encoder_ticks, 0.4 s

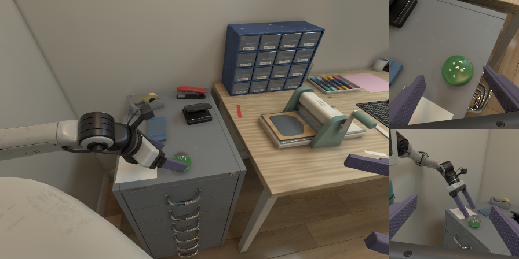R joints 28 29 -9 101 -59 89 -54, 396 -78 277, -21 98 -7, 98 21 -6, 128. L joints -33 73 16 138 -134 57 35, 411 323 79, 60 -13 -79, -21 -98 0, 102. Torso joints 317. Camera 139 47 533, 61 42 -67, 57 -82 0
2364,2379,1945,3198,1375,3063,1433,128,1667,2875,2233,3619,524,2692,2449,102,317

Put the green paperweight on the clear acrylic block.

2364,2379,1945,3198,1375,3063,1433,128,1658,2873,2183,3604,487,2641,2435,102,317
